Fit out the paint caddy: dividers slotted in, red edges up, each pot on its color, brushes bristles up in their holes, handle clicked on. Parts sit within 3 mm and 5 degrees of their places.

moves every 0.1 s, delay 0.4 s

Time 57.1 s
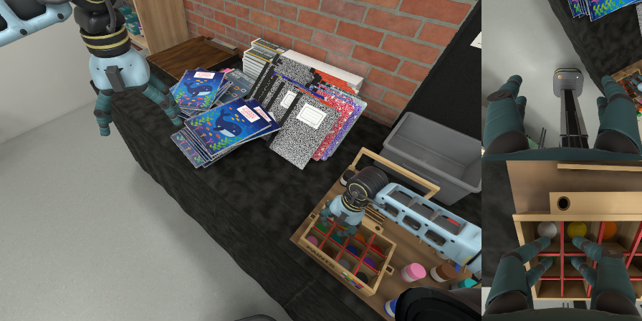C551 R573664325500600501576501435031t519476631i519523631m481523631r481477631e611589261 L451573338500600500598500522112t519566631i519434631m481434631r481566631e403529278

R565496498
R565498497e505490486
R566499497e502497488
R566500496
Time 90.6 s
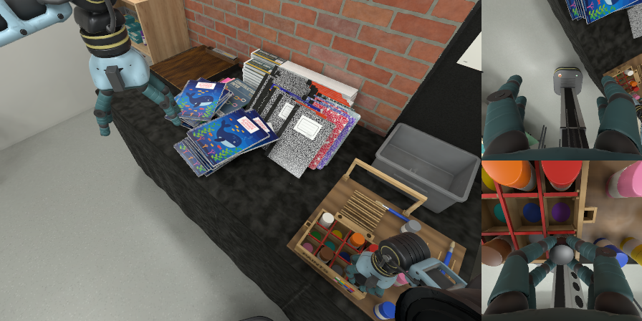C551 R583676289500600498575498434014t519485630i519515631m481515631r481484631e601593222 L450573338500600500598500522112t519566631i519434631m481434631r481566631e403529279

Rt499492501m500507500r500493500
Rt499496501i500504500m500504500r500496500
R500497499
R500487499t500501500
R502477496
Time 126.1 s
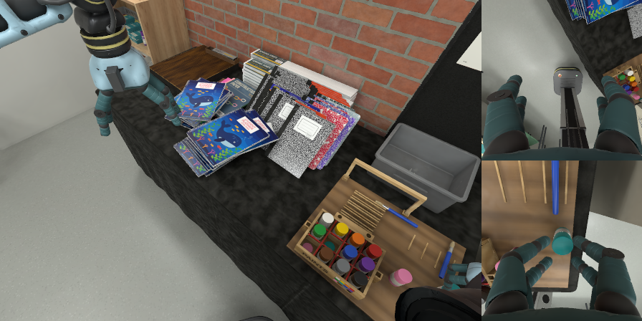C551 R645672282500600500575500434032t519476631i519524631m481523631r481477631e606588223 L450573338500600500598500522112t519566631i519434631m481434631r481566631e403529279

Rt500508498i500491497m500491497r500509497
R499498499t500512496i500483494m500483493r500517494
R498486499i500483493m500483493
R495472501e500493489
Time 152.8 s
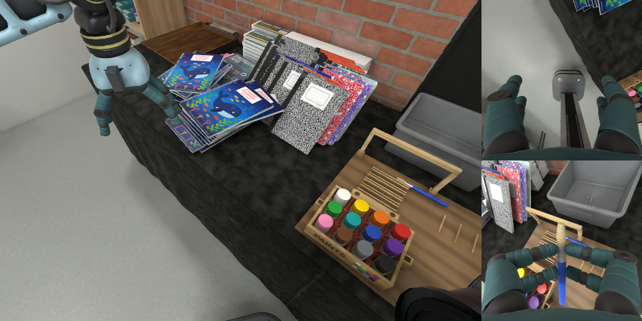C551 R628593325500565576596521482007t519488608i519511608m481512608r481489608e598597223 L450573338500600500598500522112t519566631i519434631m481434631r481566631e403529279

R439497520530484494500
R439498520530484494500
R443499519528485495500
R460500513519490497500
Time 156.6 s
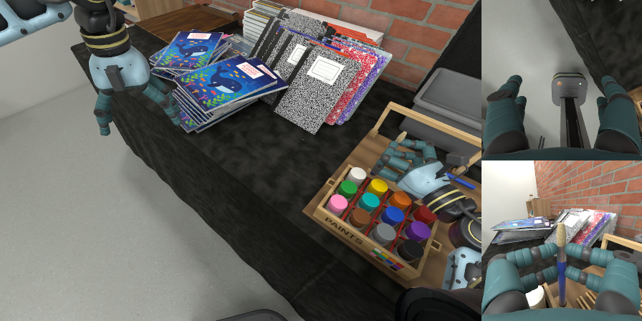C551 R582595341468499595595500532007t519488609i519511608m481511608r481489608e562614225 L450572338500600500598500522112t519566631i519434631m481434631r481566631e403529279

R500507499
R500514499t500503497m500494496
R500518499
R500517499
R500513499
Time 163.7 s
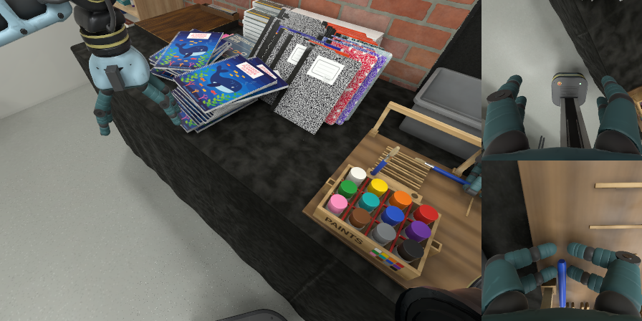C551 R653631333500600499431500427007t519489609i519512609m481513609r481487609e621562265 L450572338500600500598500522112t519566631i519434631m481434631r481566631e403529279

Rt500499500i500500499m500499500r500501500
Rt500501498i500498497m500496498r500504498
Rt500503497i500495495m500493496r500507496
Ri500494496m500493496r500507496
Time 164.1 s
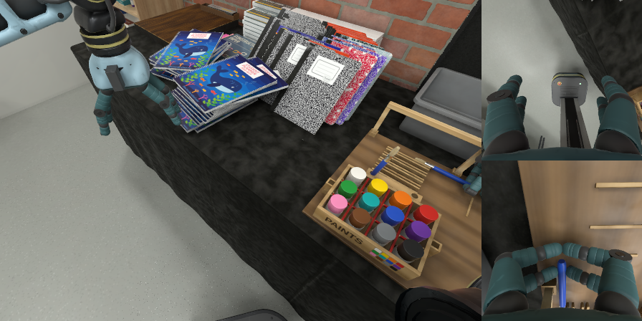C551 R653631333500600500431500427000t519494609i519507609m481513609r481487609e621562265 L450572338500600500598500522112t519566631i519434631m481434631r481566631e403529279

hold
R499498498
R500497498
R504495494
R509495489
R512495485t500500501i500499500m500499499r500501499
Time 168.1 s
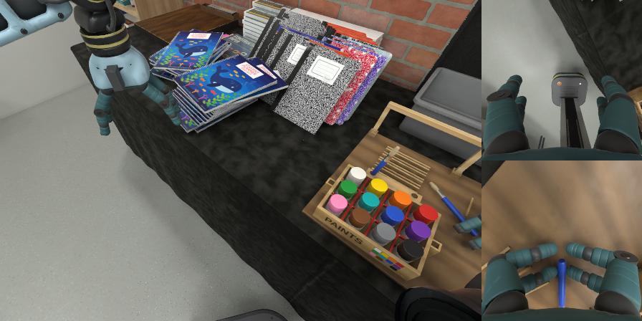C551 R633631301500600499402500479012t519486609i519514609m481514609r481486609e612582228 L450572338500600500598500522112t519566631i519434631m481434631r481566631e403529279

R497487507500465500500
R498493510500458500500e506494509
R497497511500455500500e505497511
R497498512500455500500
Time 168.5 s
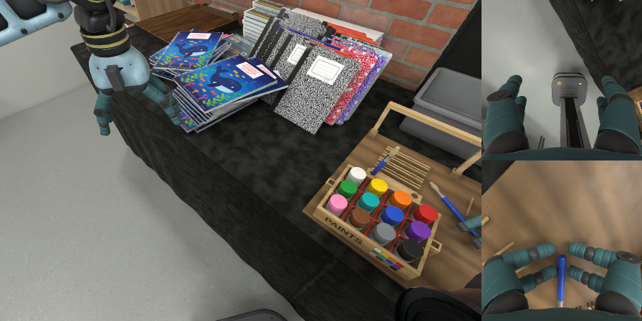C551 R633627301500600499404500471014t519485609i519515609m481515609r481485609e613580228 L450572338500600500598500522112t519566631i519434631m481434631r481566631e403529279

R497499512501455500500
R497499512501455500500e505494510
R496499512501455500500e503500511
R496499512500456500500e503500511
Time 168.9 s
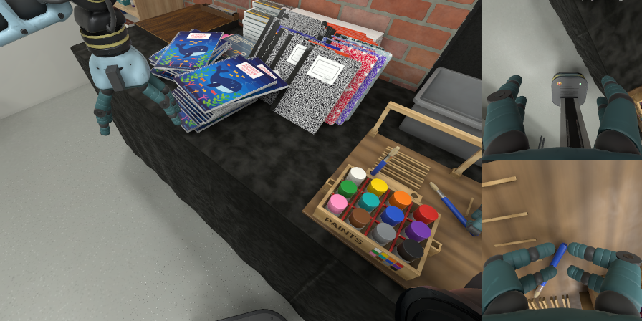C551 R632625305500600499431499428014t519485609i519515609m481515609r481485609e615578232 L450572338500600500598500522112t519566631i519434631m481434631r481566631e403529279

R497499511500457500500
R497499511500457500500
R497499511501456500500
R497499512501455500500e502499511
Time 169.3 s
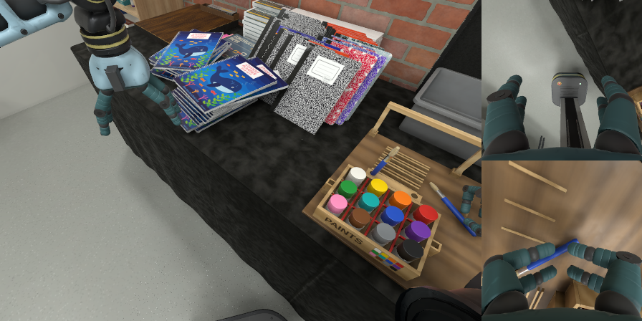C551 R631624310500600500480500402014t519485609i519515609m481515609r481485609e617577236 L450572338500600500598500522112t519566631i519434631m481434631r481566631e403529279

R497499512501455500500e502500512
R497499512501455500500
R497499512500455500500
R496499512500454500500
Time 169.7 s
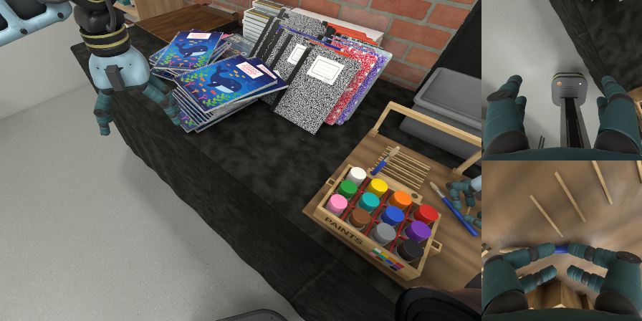C551 R630624314500600500533499406014t519485609i519515609m481515609r481485609e618575239 L450572338500600500598500522112t519566631i519434631m481434631r481566631e403529279

R497499511500454500500e502497512
R497499511501455500500e501500511
R497498512501455500500e501498512
R497499512501456500500
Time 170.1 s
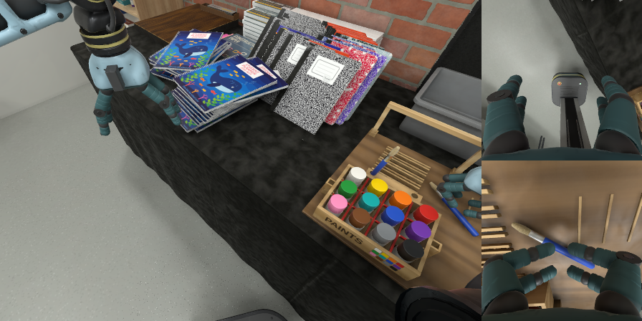C551 R629624319500600500579500438014t519485609i519515609m481515609r481485609e620573244 L450572338500600500598500522112t519566631i519434631m481434631r481566631e403529279

R497499511501460500500
R498499507500473500500
R499499502500487500500
hold
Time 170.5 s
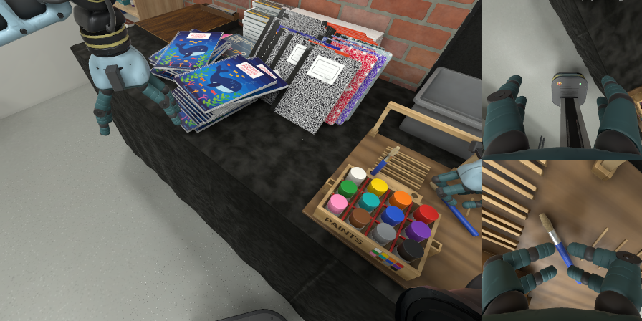C551 R628625323500600500599500490014t519485609i519515609m481515609r481485609e620572248 L450572338500600500598500522112t519566631i519434631m481434631r481566631e403529279

R499499499
hold
hold
hold
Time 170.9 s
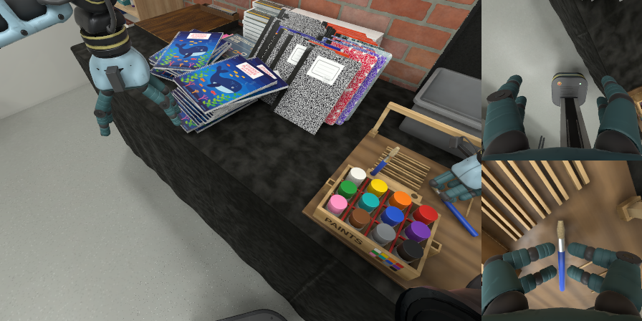C551 R628625326500600500598500520014t519485609i519515609m481515609r481485609e621571249 L450573338500600500598500522112t519566631i519434631m481434631r481566631e403529279

hold
R499498499
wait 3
R499507497
R499515496500501500500
R499517496
R500514497
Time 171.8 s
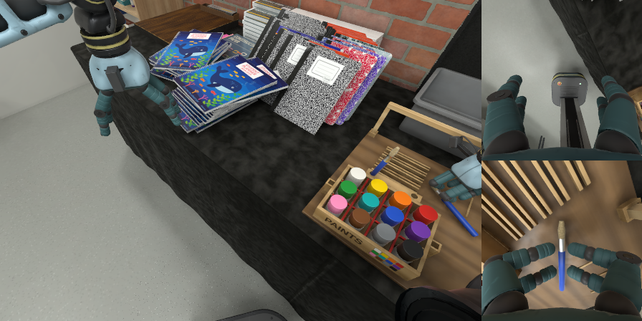C551 R628625326500600500598500520014t519485609i519515609m481515609r481485609e621571249 L450573338500600500598500522112t519566631i519434631m481434631r481566631e403529279

R500510498
R500507499
hold
hold
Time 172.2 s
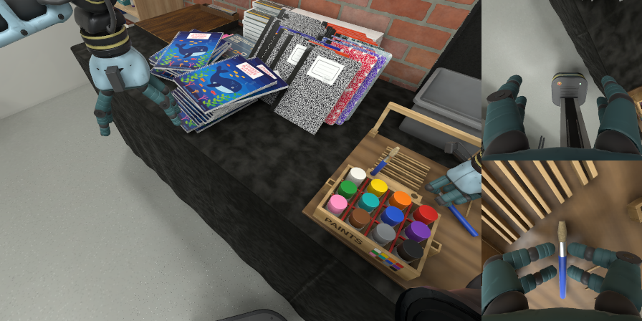C551 R628630325500600500598500520014t519485609i519515609m481515609r481485609e620572249 L450573338500600500598500522112t519566631i519434631m481434631r481566631e403529279

hold
hold
Rt500505500i500495500m500495500r500505500
hold
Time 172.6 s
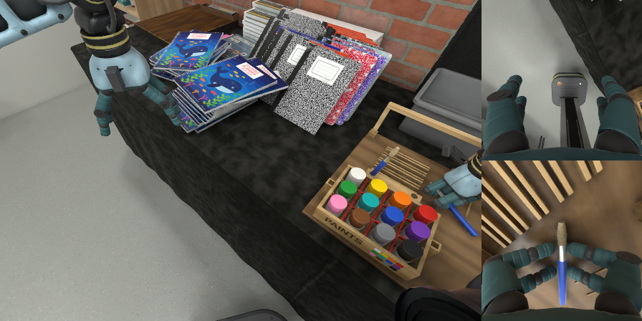C551 R628632325500600500598500519014t519485609i519515609m481515609r481485609e621572249 L450573338500600500598500522112t519566631i519434631m481434631r481566631e403529279

R499501499t500505500i500495500
Rt500500499i500499499m500499499r500501499
Rt500502498i500496497m500496497r500503497
Rt500504496i500494495m500494495r500506495
R499499499m500494496
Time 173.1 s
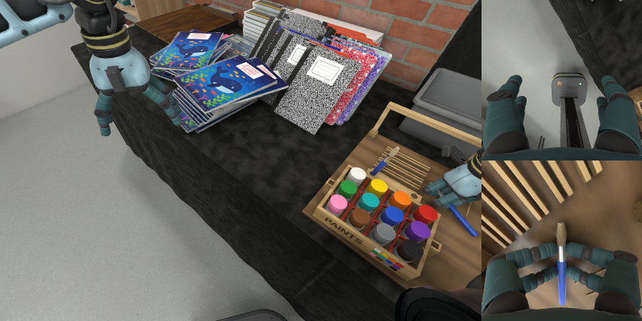C551 R628631326500600500598500520008t519488609i519512609m481512609r481488609e621572249 L451573338500600500598500522112t519566631i519434631m481434631r481566631e403529279

R499496499
R499491499t500503498
R499486499
R500480499
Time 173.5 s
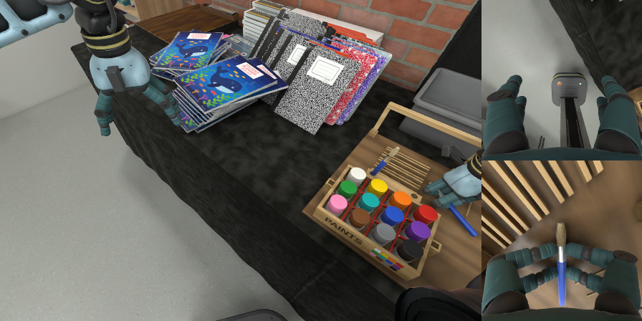C551 R628632325500600500598500519007t519488608i519511608m481511608r481488608e620572249 L450573338500600500598500522112t519566631i519434631m481434631r481566631e403529279

R500475499
R500477499
R499486499
R499494499
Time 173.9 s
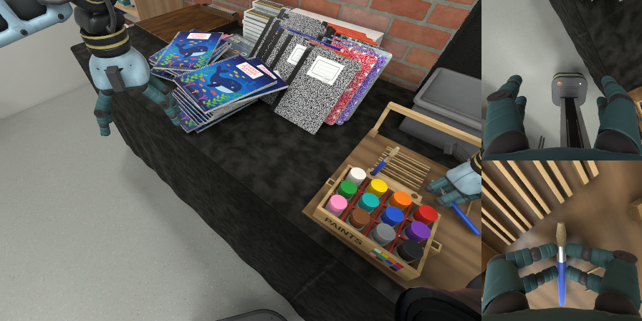C551 R628628325500600500598500519007t519488608i519511608m481511608r481488608e620572249 L450573338500600500598500522112t519566631i519434631m481434631r481566631e403529279

hold
hold
hold
R499497499 L499498498
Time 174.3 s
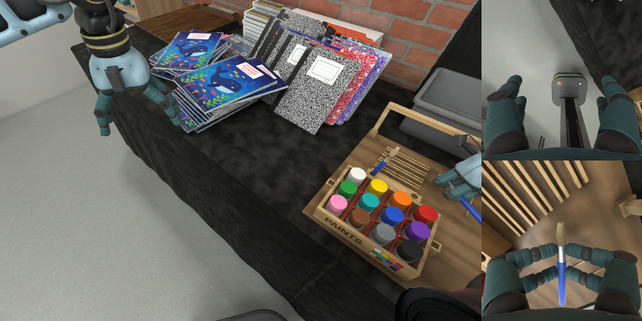C551 R628622325500600500598500519007t519488608i519511608m481511608r481488608e621571249 L450573338500600500598500522112t519566631i519434631m481434631r481566631e403529279

R499491499e501491500 L499492498e501493500
R499483499e501483500 L499484499e501485500
R500475498e500477500 L499475499e502478501
R500470498e500475501 L499470499e502474501
R499470499e500474501 L499470498e502473501
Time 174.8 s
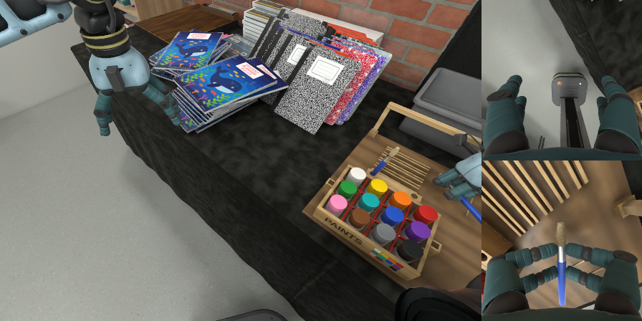C551 R628621325500600500598500519007t519488608i519511608m481511608r481488608e621571249 L450572338500600500598500522112t519566631i519434631m481434631r481566631e403529278

R499473499e500474501 L500473499e501474501
R499474499e500473501 L500475499e501475501
R499473499e500473501 L499474499e501474501
R499473499e500473501 L499473498e501474500
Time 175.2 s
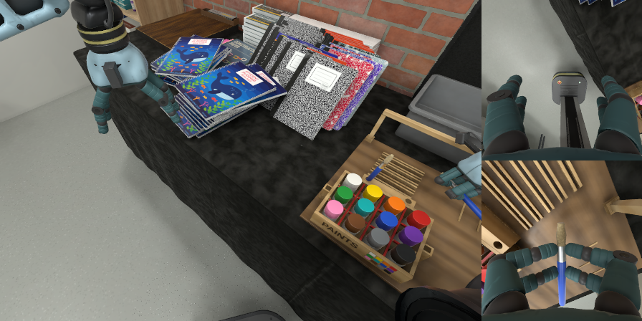C551 R628620325500600500598500519007t519488608i519511608m481511608r481488608e621571249 L450571338500600500598500522112t519566631i519434631m481434631r481566631e403528278

R499474499e500474501 L499475498e501475500
R500479499e500475500 L499480498e500478501
R500487499e500481500 L499488499e500484501
hold
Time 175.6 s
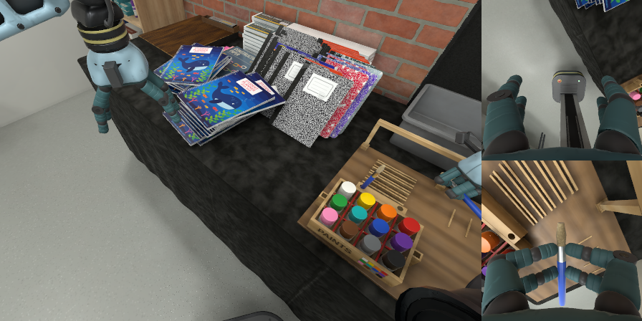C551 R628620325500600500598500519007t519488608i519511608m481511608r481488608e621571249 L450571338500600500598500522112t519566631i519434631m481434631r481566631e403528278

hold
R499499499
hold
hold
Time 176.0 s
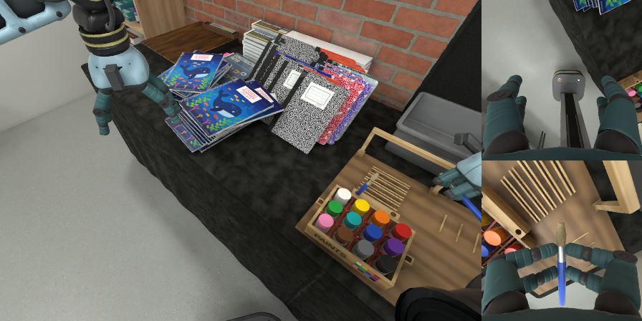C551 R628622325500600500598500519007t519488608i519511608m481511608r481488608e621571249 L450573338500600500598500522112t519566631i519434631m481434631r481566631e403529279

R499482498513495507500
R498466497527490515500
R496456495536487520500
R493456494537487521500
R488458495537487521500
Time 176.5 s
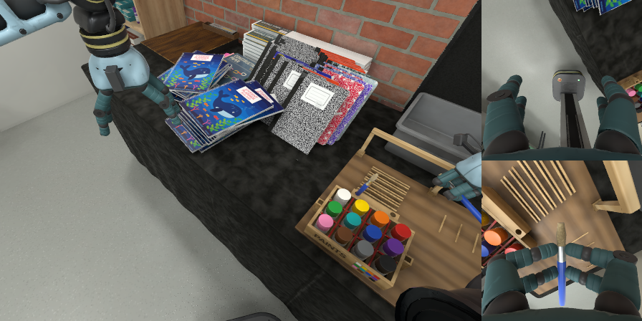C551 R628620325498600504598502521007t519488608i519511608m481511608r481488608e620572247 L450572338500600500598500522112t519566631i519434631m481434631r481566631e403529278

R482461496537486521500
R476465496538486522500
R470470496538486522500
R464477496538486522500
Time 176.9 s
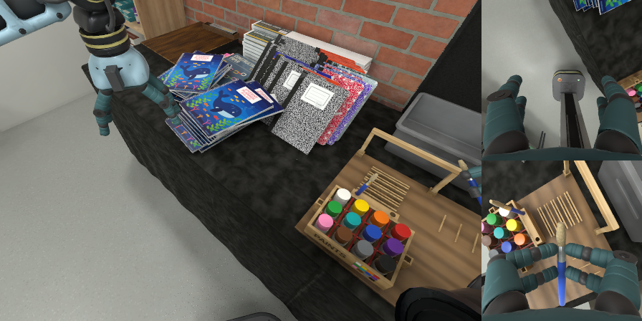C551 R625605325470585543591512539007t519488608i519511608m481511608r481488608e613585236 L450572338500600500598500522112t519566631i519434631m481434631r481566631e403529279

R460483497538486522500
R457490497538485522500
R458495498535486521500
R470498498525490515500
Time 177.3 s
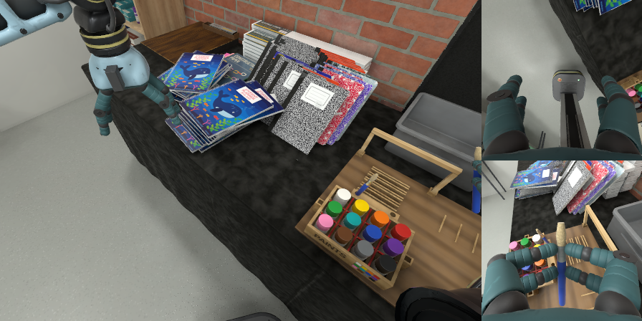C551 R614594324443548567579512560007t519488608i519511608m481511608r481488608e602598233 L450572338500600500598500522112t519566631i519434631m481434631r481566631e403529279

hold
hold
hold
hold
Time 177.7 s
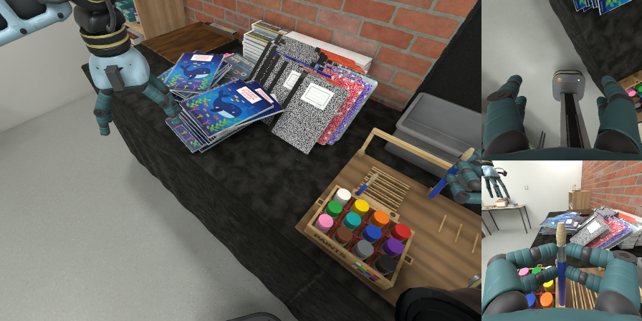C551 R601590324426504567567501574007t519488608i519511608m481511608r481488608e588610237 L450572338500600500598500522112t519566631i519434631m481434631r481566631e403529279

L499500499
R498503499e499505501 L499504499e500505501
R499510499e499512501 L499511499e500512501
R499519499e499520500 L499520498e500520500
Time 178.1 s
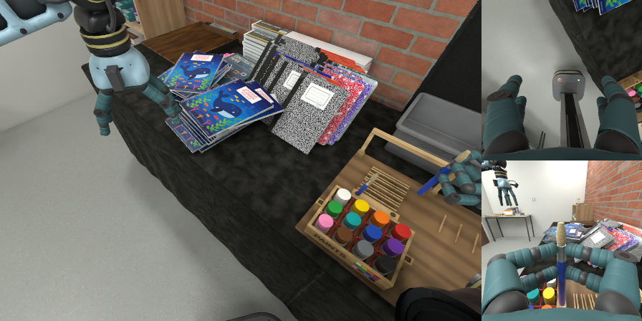C551 R599590324425500566566500575007t519488608i519511608m481511608r481488608e586611238 L450572338500600500598500522112t519566631i519434631m481434631r481566631e403529279

R499527499e499525500 L499527498e500526500
R499531499e498527499 L499531499e499529501
R499529499e499526500 L499529499e500528501
R500526499e500525500 L500526499e500526501
R500523499e500525500 L500523498e501524500
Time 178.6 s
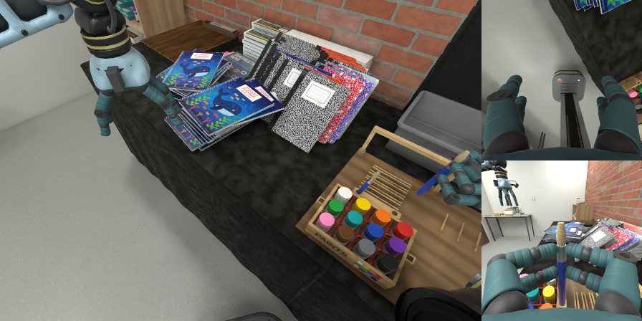C551 R599591324425500566566500575007t519488608i519511608m481511608r481488608e586612238 L450573338500600500598500522112t519566631i519434631m481434631r481566631e403530279

R500523499e500525500 L500523498e501524500
R499524499e500525500 L499524499e500525500
R499521499e500525500 L499522499e501524500
R499515499e502522500 L499516499e502520500
